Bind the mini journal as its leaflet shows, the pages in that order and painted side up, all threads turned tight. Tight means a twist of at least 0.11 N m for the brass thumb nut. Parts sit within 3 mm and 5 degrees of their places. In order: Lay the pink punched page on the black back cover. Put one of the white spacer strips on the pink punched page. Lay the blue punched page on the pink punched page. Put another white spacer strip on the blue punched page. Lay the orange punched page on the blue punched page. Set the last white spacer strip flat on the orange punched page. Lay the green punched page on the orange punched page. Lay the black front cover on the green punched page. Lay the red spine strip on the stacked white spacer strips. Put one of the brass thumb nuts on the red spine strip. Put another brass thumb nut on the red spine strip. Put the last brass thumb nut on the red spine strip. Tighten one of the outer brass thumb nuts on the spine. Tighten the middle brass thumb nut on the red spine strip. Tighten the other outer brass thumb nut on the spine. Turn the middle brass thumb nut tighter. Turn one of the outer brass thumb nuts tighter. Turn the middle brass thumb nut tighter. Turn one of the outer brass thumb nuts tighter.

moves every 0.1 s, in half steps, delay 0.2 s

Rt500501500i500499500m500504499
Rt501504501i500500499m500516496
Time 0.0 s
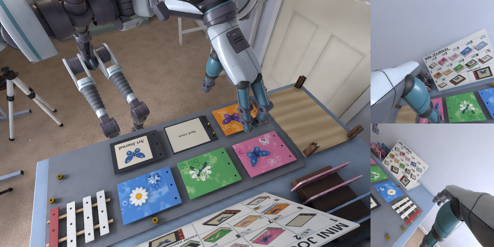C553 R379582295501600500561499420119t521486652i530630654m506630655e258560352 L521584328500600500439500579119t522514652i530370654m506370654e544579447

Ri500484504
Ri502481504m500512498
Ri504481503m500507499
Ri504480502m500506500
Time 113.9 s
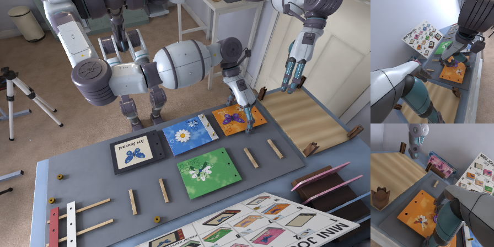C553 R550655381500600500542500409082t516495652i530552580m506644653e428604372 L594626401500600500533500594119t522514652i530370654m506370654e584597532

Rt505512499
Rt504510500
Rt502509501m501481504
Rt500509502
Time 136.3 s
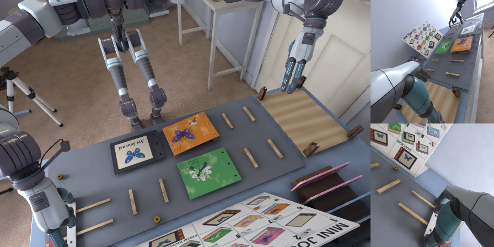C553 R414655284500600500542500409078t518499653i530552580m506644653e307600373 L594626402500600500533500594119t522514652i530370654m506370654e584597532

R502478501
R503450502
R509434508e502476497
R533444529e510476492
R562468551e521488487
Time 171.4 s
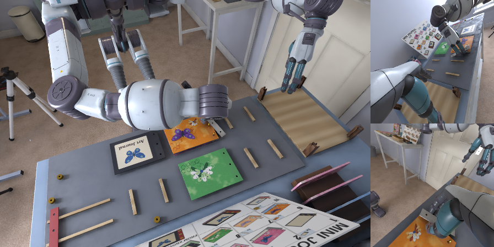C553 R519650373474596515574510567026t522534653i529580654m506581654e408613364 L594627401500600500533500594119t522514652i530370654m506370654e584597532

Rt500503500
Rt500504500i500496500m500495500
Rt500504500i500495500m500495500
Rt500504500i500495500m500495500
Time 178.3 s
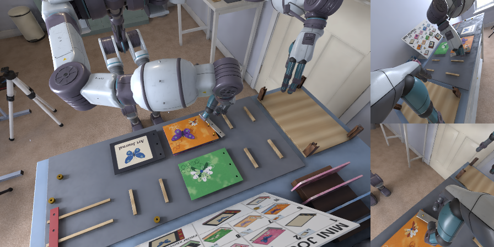C553 R521649372462592487568537564020t524530634i526587636m508554593e415602365 L594627401500600500533500594119t522514652i530370654m506370654e584597532

R500502500499500502500
hold
hold
hold
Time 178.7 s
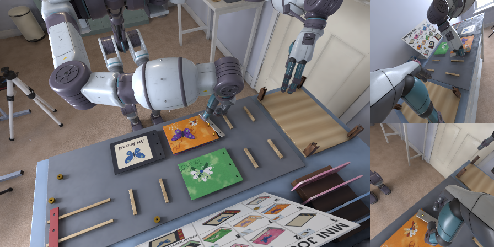C553 R521650372461591485567539563020t524530634i526587636m508554593e416601365 L594627401500600500533500594119t522514652i530370654m506370654e584597532

R496510499
R491520499
R489524498
R491520496
R492518497
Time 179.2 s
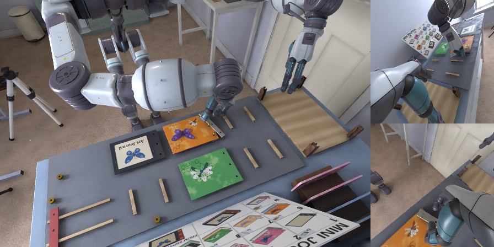C553 R520652372461591485567539563020t524530634i526587636m508554593e415602365 L594627401500600500533500594119t522514652i530370654m506370654e584597532

R494514498
hold
hold
R500500500
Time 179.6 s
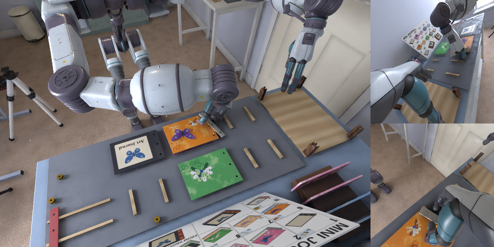C553 R518656372461591485567539563020t524530634i526587636m508554593e413605365 L594627401500600500533500594119t522514652i530370654m506370654e584597532

hold
Rt500502500i500498500
Rt500506500i500494500
Rt500509500i501491500
Rt500510500i501490500
Rt500508500i501495500
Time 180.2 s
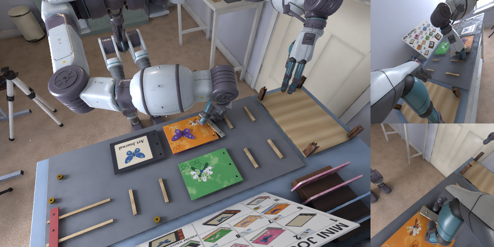C553 R518656372461591485567539563015t524533634i526583636m508554593e413605365 L594627401500600500533500594119t522514652i530370654m506370654e584597532

Rt500503500i500499500
Rt500494498i500498498
Rt500495498i500496498m500500497
Rm500499496
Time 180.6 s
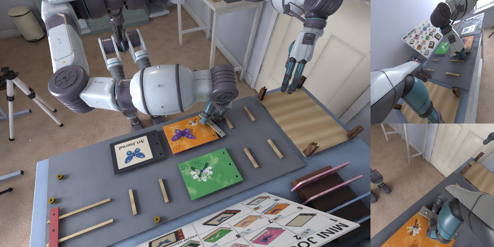C553 R518656372461591485567539563006t524540635i526578636m508554593e413605365 L594627401500600500533500594119t522514652i530370654m506370654e584597532

Rt500501499i500496499
Ri500497499m500500496
Rt500502500i500497500m500500496
Rt500503499i500496499m500500496
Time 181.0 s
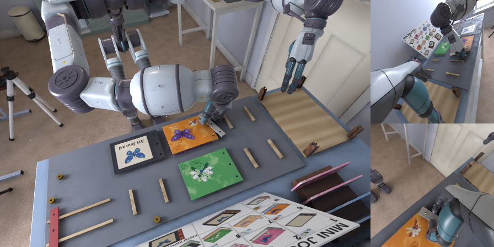C553 R518656372461591485567539563008t524535633i527574634m508553589e413605365 L594627401500600500533500594119t522514652i530370654m506370654e584597532

Rt501504499i501495499m500500496
Rt501505498i501494498m500500496
Rm500500496
Rt500505498m500501497
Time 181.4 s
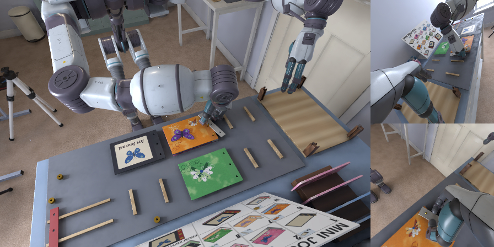C553 R518656372461591485567539563007t524536633i527574635m508554584e413605365 L594627401500600500533500594119t522514652i530370654m506370654e584597532

hold
R500500500502500497500
R500500500504500493500m500501498
R498500499507500493500
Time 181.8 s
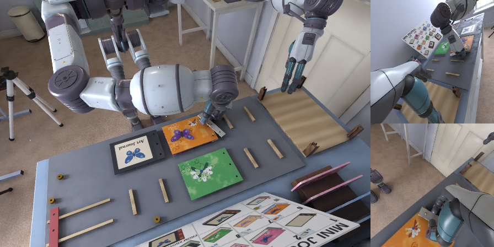C553 R518656372461591485567539563007t524536634i527573635m508555580e413605365 L594627401500600500533500594119t522514652i530370654m506370654e584597532

R498500499507502493500
R498502499507502493500
R498502499507500493500
R498502499507500493500
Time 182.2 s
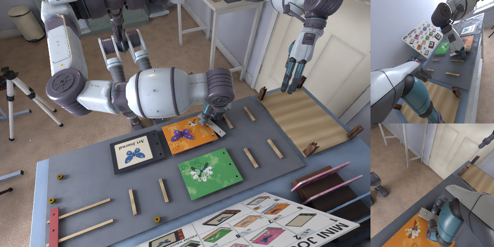C553 R518656372466594490570532564008t524536634i527573635m508556578e411607364 L594627401500600500533500594119t522514652i530370654m506370654e584597532

R498502499506500492500
R500502500506502492500
R500500500507502493500
R500500500505500496500
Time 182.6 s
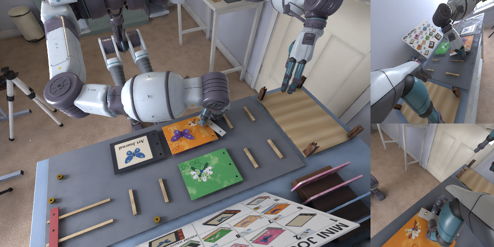C553 R518656372472596494572525565008t524536634i527573635m508556578e408610364 L594627401500600500533500594119t522514652i530370654m506370654e584597532

hold
R500502500t502506497i501497499
hold
hold
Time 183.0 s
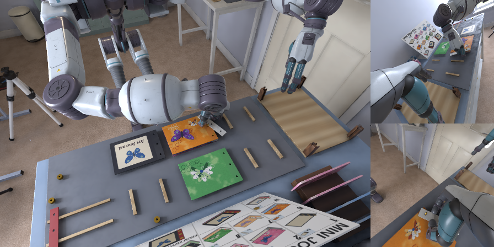C553 R518656372474597496573522565007t523536634i527573635m508556578e406612363 L594627401500600500533500594119t522514652i530370654m506370654e584597532

hold
hold
hold
hold
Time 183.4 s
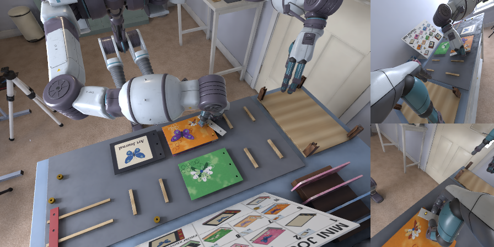C553 R518656372474596496572522565007t524536634i528573635m508556578e406612363 L594627401500600500533500594119t522514652i530370654m506370654e584597532

hold
R500494500
R500486500
R500482500
R500482500
R500482500
R500482500500502500500
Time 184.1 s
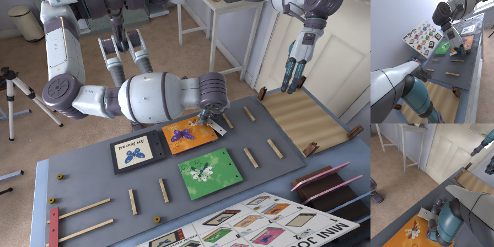C553 R518654372474596496572522565007t524536634i528573635m508556578e406611363 L594627401500600500533500594119t522514652i530370654m506370654e584597532

R498488499500506500500
R499494497500512500500
R498498496500514500500e487494494
R497500498500514500500
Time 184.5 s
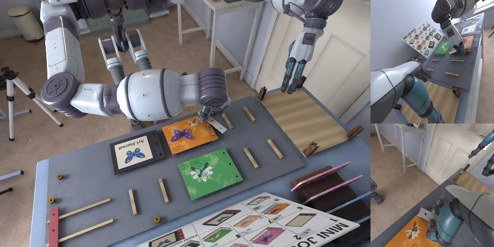C553 R518651372474596497574522564007t524536634i528573635m508556578e406609363 L594627401500600500533500594119t522514652i530370654m506370654e584597532

R497500498500514500500
R498500499500514500500
R497498498500514500500
R497500498500514500500
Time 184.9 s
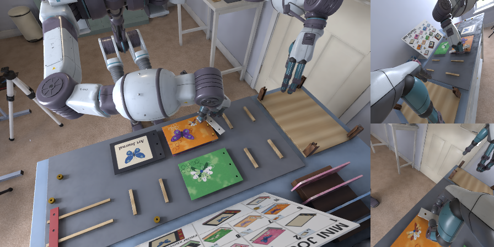C553 R518650371474596500580522556007t524536634i528573635m508556578e403609362 L594627401500600500533500594119t522514652i530370654m506370654e584597532

R497500498500514500500
R498500499500512500500
R498498499500512500500
R497500498500514500500
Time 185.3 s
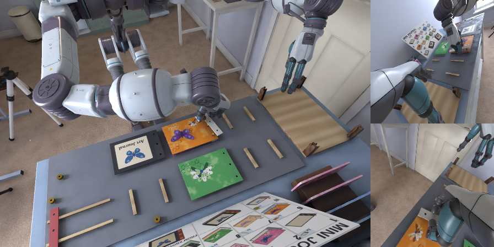C553 R517650371473596502585522548007t524536634i528573635m508556578e401609361 L594627401500600500533500594119t522514652i530370654m506370654e584597532

R498500496498514499500
R498500496498514499500
R497498498500512500500
R498498499500510500500
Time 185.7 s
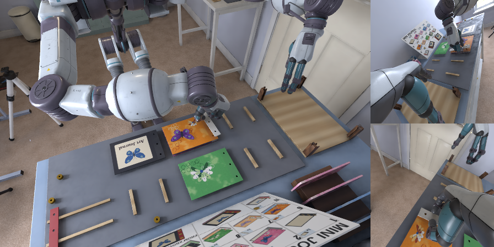C553 R517650371474596505589522539007t524536634i528573635m508556578e398609361 L594627401500600500533500594119t522514652i530370654m506370654e584597532

R500500500500506500500e494492498
hold
hold
hold
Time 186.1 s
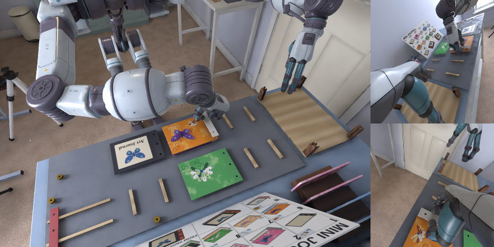C553 R516650370474596506592522532007t524536634i528573635m508556578e396609360 L594627401500600500533500594119t522514652i530370654m506370654e584597532

hold
hold
R500500500499500502500
hold
R500500500496500502500
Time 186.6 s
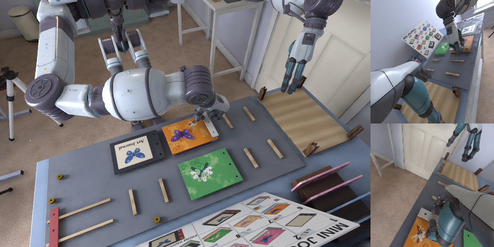C553 R516650370474596506592523532007t524536634i528573635m508556578e396608360 L594627401500600500533500594119t522514652i530370654m506370654e584597532

R500502500496500502500
R502500501496500502500
R502502501
R500500500496500502500
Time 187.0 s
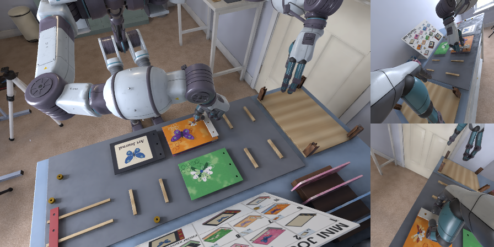C553 R516650370472596504592525532007t524536634i528573635m508556578e397607360 L594627401500600500533500594119t522514652i530370654m506370654e584597532

R500502500
R500500500498500503500
R500502500498500503500
R500502500496500502500
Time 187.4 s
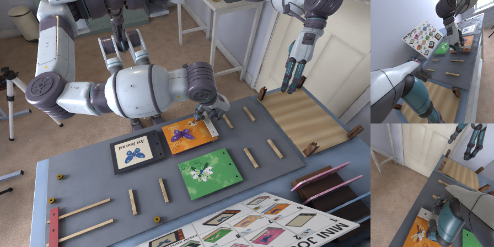C553 R516650370471596502591527531007t524536634i528573635m508556578e398606360 L594627401500600500533500594119t522514652i530370654m506370654e584597532

R500502500496500502500
R500502500
R500504500499502502500
R500506500
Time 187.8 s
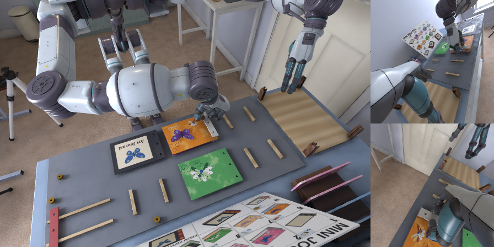C553 R516651370469595500591529530007t524536634i528573635m508556578e399605360 L594627401500600500533500594119t522514652i530370654m506370654e584597532

R500506500
R500506500
R500508500
R500508500
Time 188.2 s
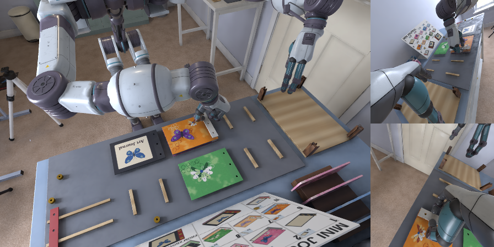C553 R516652370469595500591530530007t524536634i528573635m508556578e399606360 L594627401500600500533500594119t522514652i530370654m506370654e584597532

R500506500
R500504500
hold
hold
